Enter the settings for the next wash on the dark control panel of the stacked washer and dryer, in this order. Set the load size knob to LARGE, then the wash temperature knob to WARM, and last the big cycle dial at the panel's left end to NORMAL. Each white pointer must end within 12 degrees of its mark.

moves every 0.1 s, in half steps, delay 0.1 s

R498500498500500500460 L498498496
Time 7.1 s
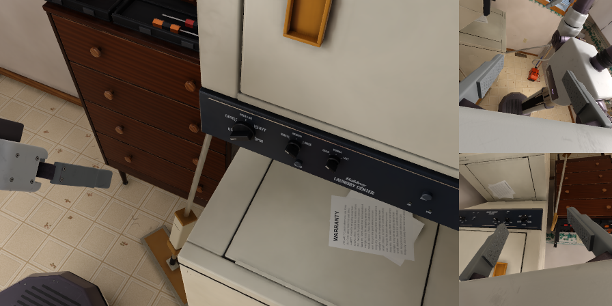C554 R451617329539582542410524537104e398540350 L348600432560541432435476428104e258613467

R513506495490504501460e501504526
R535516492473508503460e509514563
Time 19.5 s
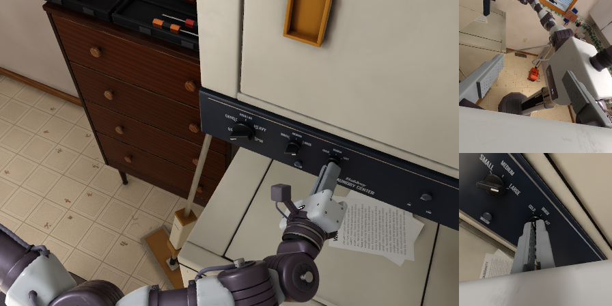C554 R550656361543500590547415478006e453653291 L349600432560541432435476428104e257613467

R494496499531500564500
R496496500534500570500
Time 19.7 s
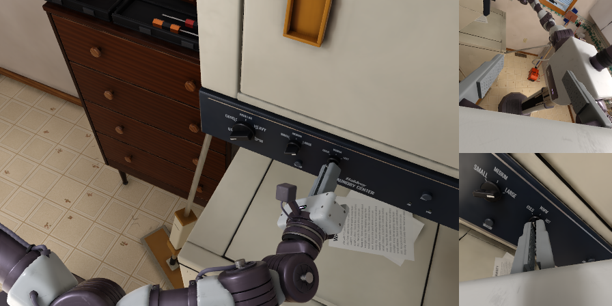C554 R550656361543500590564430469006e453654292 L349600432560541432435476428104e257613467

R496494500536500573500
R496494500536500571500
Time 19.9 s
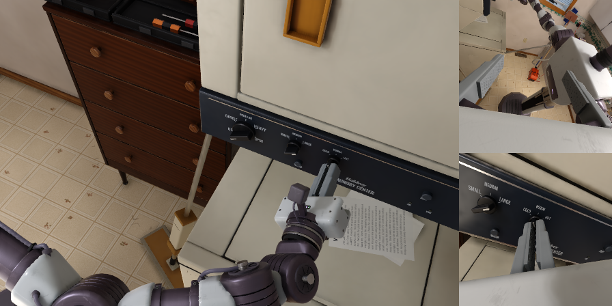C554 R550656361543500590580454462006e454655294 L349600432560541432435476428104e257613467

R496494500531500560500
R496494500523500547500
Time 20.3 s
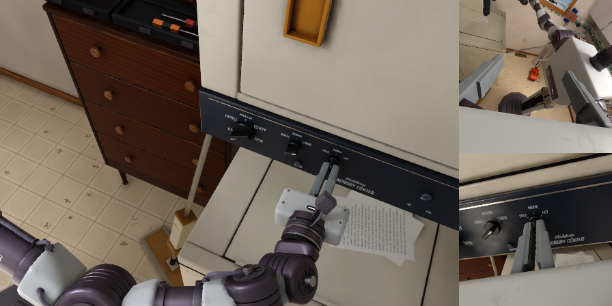C554 R550656361543500590590499457006e455655297 L349600432560541432435476428104e257613467

hold
R498494498500500500520
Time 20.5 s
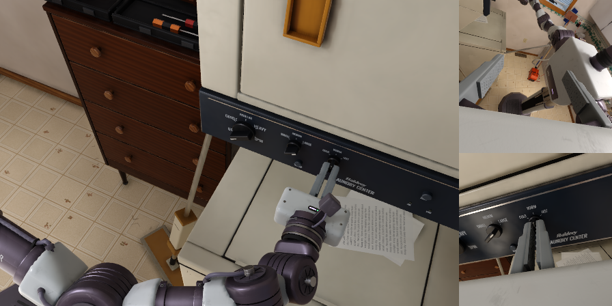C554 R550656361543500590590500457006e455655297 L349600432560541432435476428104e257613467

hold
hold
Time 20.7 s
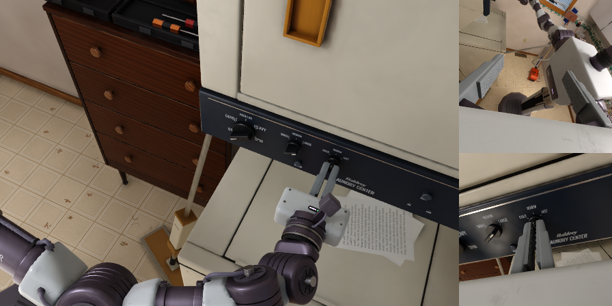C554 R550656361543500590590501457006e455655297 L349600432560541432435476428104e257613467

R498494500500500498500
hold
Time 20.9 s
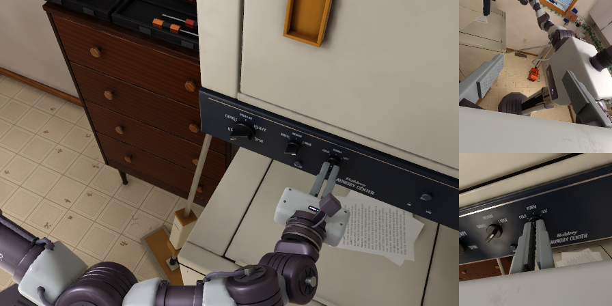C554 R550656361543500590590501457006e456655297 L349600432560541432435476428104e258613467

hold
hold
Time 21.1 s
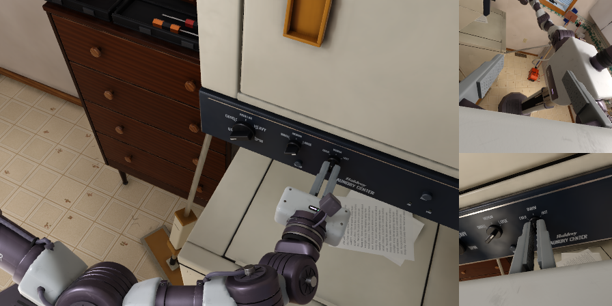C554 R550655361543500590590500457014e456655297 L349600432560541432435476428104e258613467

hold
R493498495
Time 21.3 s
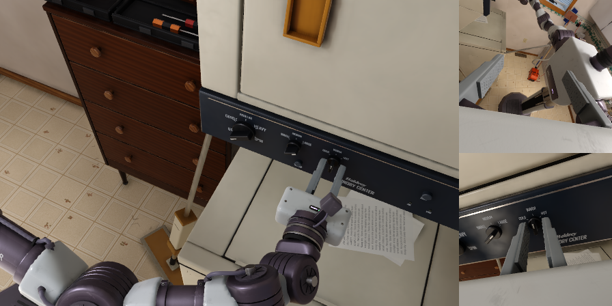C554 R550656361543500590590500457026e456655297 L349600432560541432435476428104e258613467

R486496480
R477498469497502494500
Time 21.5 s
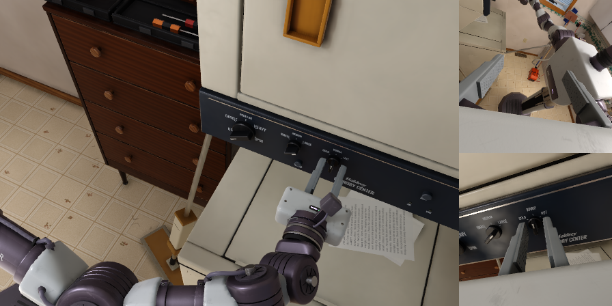C554 R550656360543500590590500457026e455655296 L349600432560541432435476428104e257613467

R465500476479502457500
R451500492461500421500
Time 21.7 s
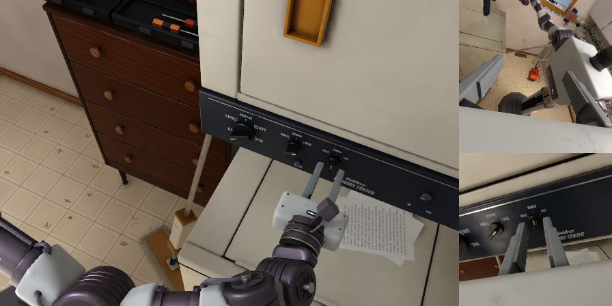C554 R548656357544500590590494456026e452658292 L349600432560541432435476428104e257613467

R430500514453498404500
R412502532451498400500
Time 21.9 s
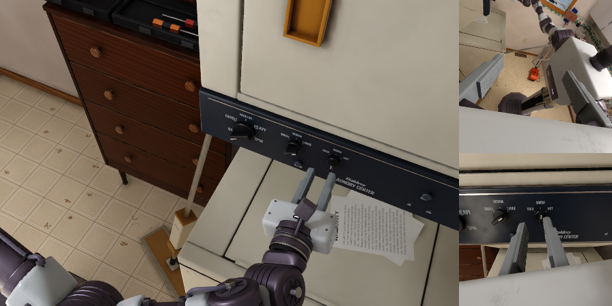C554 R542656357544501590581457461026e445663287 L349600431560541432435476428104e257613467

R398504543451500400500
R392504548451500400500
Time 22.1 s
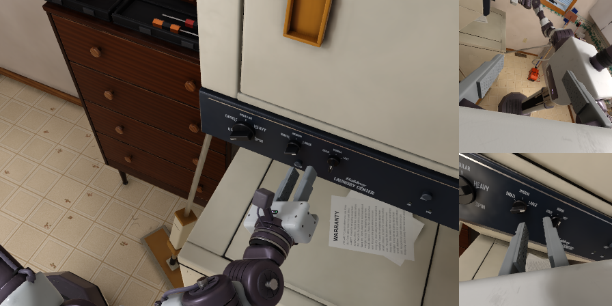C554 R532657361544501590558424472026e437669283 L349600432560541432435476428104e258613467

R398504551453498400500
R410502548451498400500
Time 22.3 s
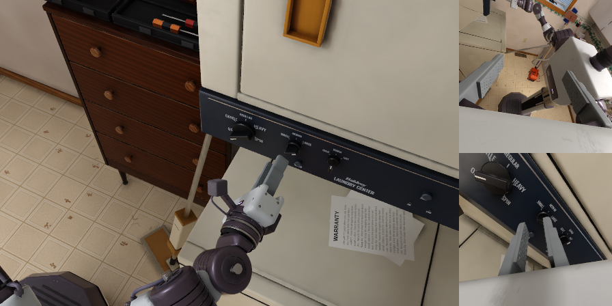C554 R521657366545501590526404488026e430673279 L349600432560541432435476428104e258613467

R434502545451498400500
R461502542454498408500
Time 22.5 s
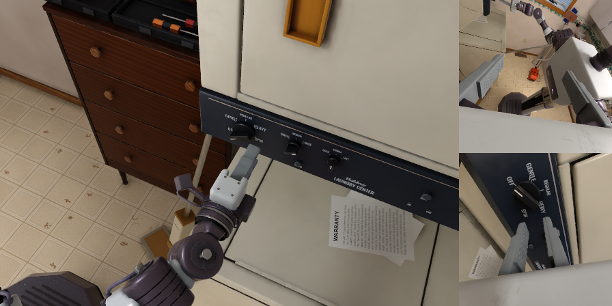C554 R512658371544500590488401506026e426674277 L348600432560541432435476428104e258613467

R486500535472498442500
R503498529490498479500
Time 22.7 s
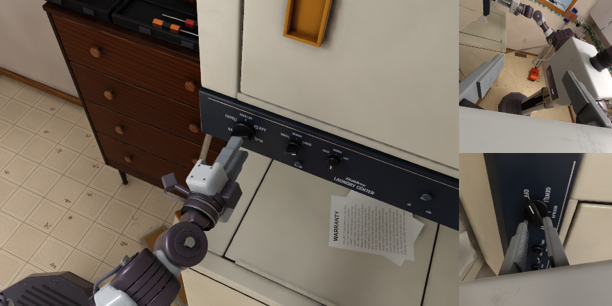C554 R509658376544501590459411521026e427673277 L348600432560541432435476428104e258613467

R506498519
R503498508500500500474
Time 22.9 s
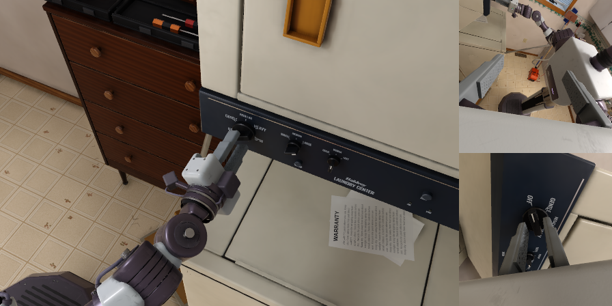C554 R510658379543500590455413522026e429673278 L349600432560541432435476428104e258613467

R500498502
hold
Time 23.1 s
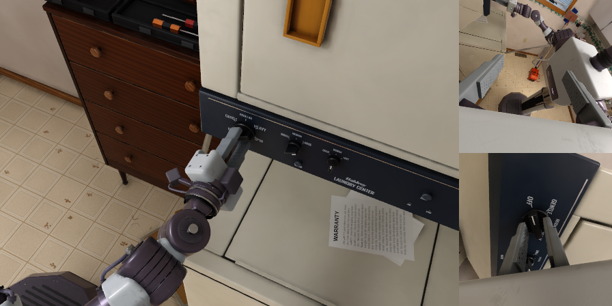C554 R511658379544500590455413522024e429673279 L349600432560541432435476428104e258613467

hold
hold
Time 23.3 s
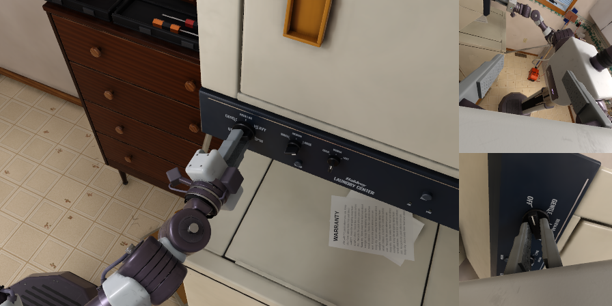C554 R511658379544500590455413522012e430673279 L349600432560541432435476428104e258613467

hold
hold
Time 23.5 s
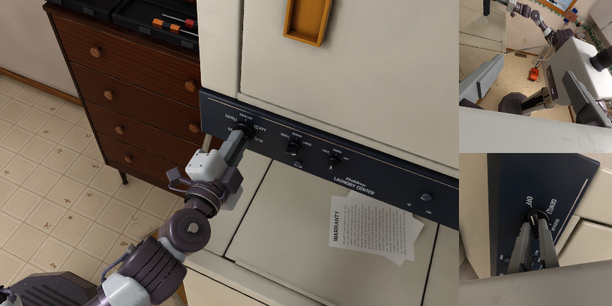C554 R511658379544500590455413522012e430673279 L349600432560541432435476428104e258613467

hold
hold
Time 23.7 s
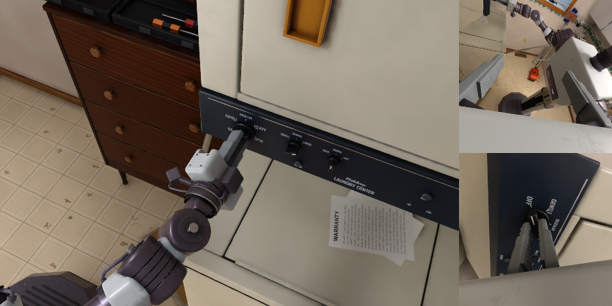C554 R511658379544500590455413522012e430673279 L349600432560541432435476428104e258613467

hold
R496498498515500530500
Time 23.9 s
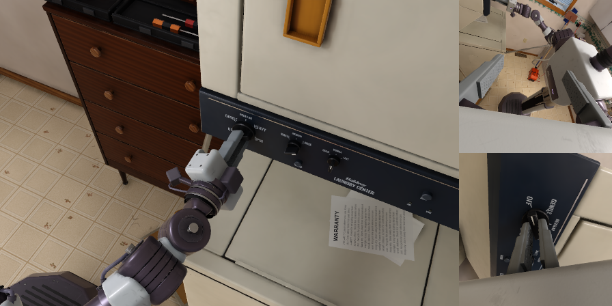C554 R511658380544500590455413522012e430673279 L349600432560541432435476428104e258613467

R496498498531500562500
R496498500541500581500
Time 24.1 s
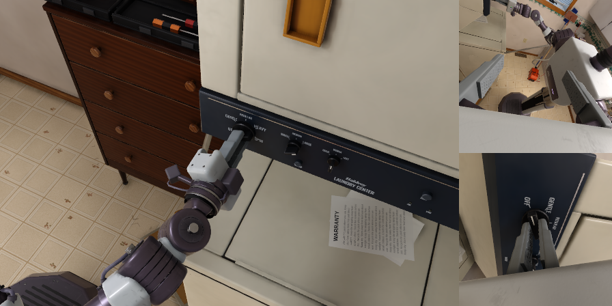C554 R511658379543500590476404512012e429675280 L349600432560541432435476428104e258613467

R496498500544500590500
R496498498546500592500
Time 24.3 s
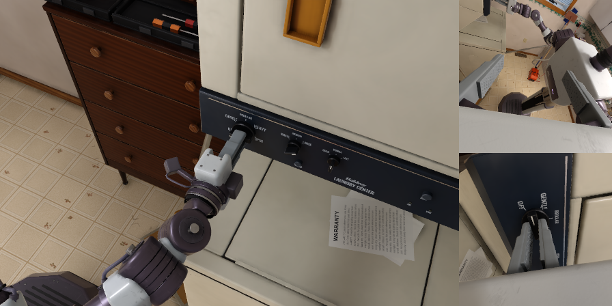C554 R511658379543500590509401496012e429677282 L349600432560541432435476428104e258613467

R496498498546500592500
R496498498546500592500
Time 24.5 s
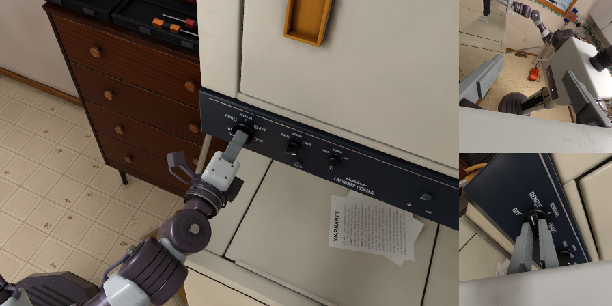C554 R511658380543500590542412480012e429680284 L349600432560541432435476428104e258613467

R496498498544500590500
R496498498546500592500
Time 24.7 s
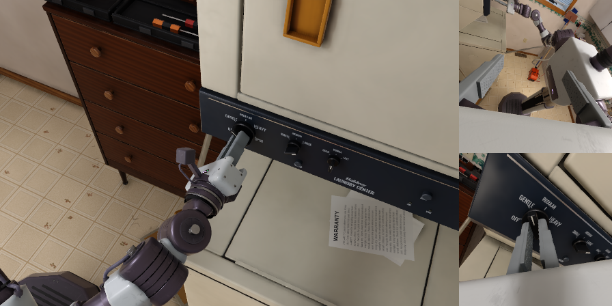C554 R511658380543500590569435467012e429682286 L349600432560541432435476428104e258613467

R496498498544500590500
R496498498539500579500
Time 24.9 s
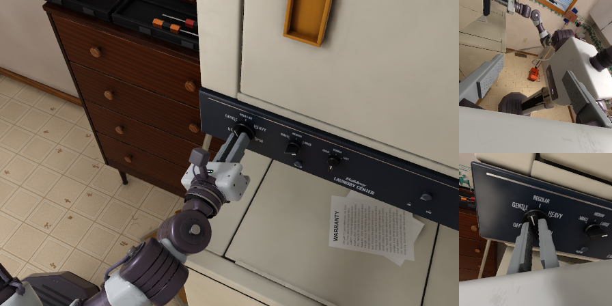C554 R511658380543500590585468459012e429684289 L349600432560541432435476428104e258613467

R496498498529500560500
R498498498516500534500
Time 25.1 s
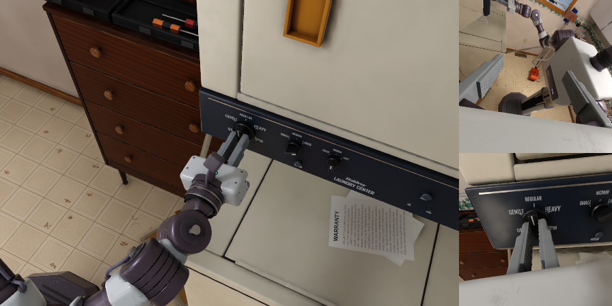C554 R511658380543500590590494457012e429685290 L349600432560541432435476428104e258613467

hold
R498496498502500502500
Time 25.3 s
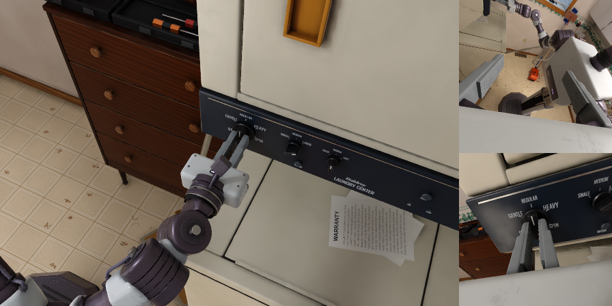C554 R511658380543500590590500457012e429685291 L349600432560541432435476428104e258613467

hold
hold
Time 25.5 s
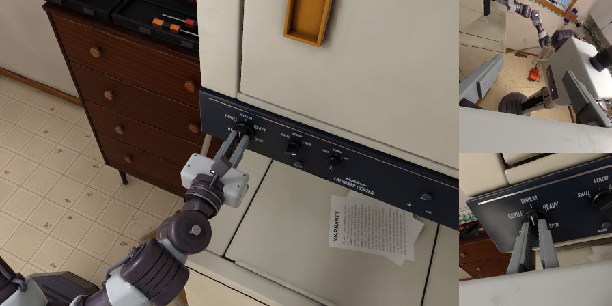C554 R511658380543500590590500457012e429686291 L349600432560541432435476428104e258613467

R498496498500500498514
hold
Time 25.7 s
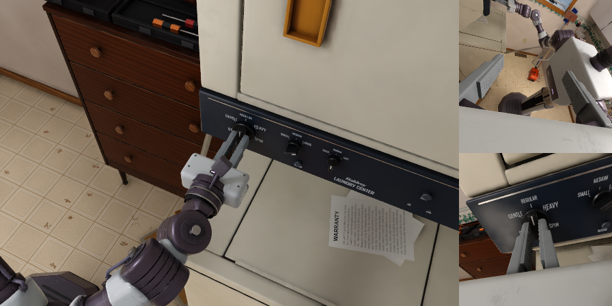C554 R511658380543500590590500457013e429686291 L349600432560541432435476428104e258613467

R496498498500500500500
hold
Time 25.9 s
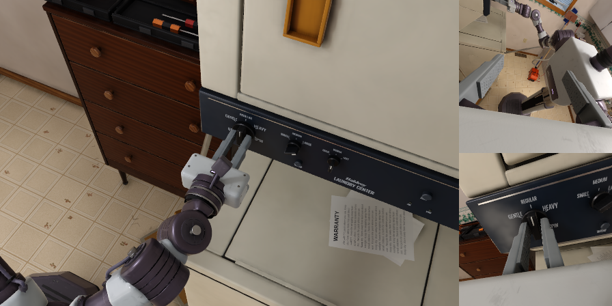C554 R511658379544500590590500456026e429685291 L349600432560541432435476428104e258613467

R494498497
R488498484
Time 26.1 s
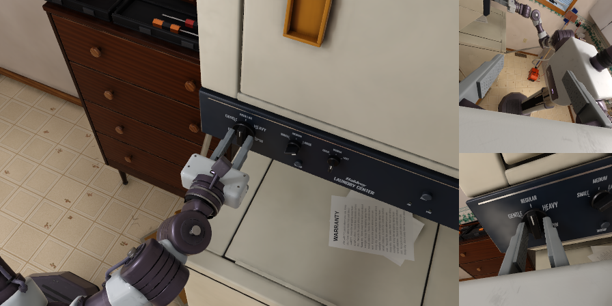C554 R510658379544500590590500456026e429685291 L349600432560541432435476428104e258613467

R482498466500500500540
R478496445500500500540
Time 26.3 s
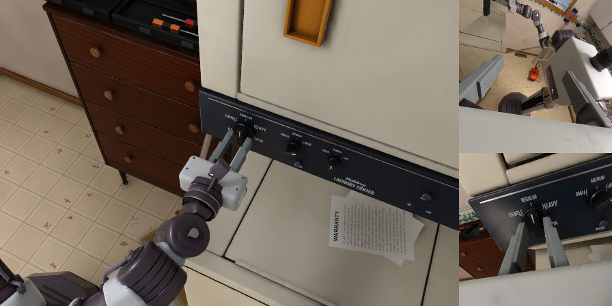C554 R509658376544500590590500456027e427686289 L349600432560541432435476428104e258613467

R478496429500500498540
R483498424500500498538
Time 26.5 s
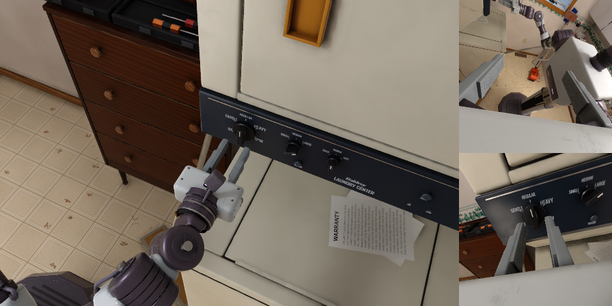C554 R507658369544500590590500456041e423685285 L349600432560541432435476428104e258613467

R490498426
R494498445
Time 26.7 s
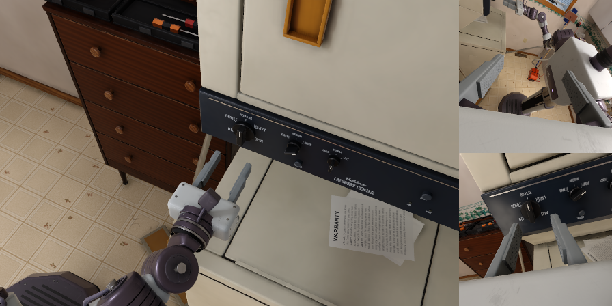C554 R506658360544500590590500456058e420684281 L348600431560541432435476428104e258613467

R496498463
R496500481
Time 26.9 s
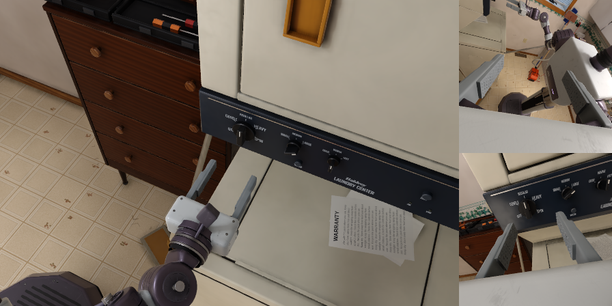C554 R506658356544500590590500456070e419683280 L349600431560541432435476428104e258613467

hold
hold
